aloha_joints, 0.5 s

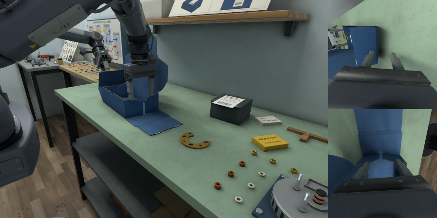R joints 13 53 40 86 -55 69 -41, 528 -116 87, 0 0 -100, -100 6 0, 79. L joints 39 59 48 64 -21 77 -9, 565 232 101, -9 -64 -76, 13 75 -65, 50. Torso joints 546. Base. Camera 120 -695 315, 62 68 -38, 74 -67 0
[0.679, 1.028, 0.835, 1.121, -0.358, 1.347, -0.148, 0.45, 0.220, 0.918, 0.700, 1.493, -0.958, 1.212, -0.714, 0.72, 0.546, 0.000, 0.000, 0.000]

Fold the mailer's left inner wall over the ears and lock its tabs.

[0.604, 1.027, 0.782, 1.296, -0.361, 1.102, 0.007, 0.45, 0.220, 0.931, 0.691, 1.493, -0.967, 1.201, -0.710, 0.72, 0.546, 0.000, 0.000, 0.000]
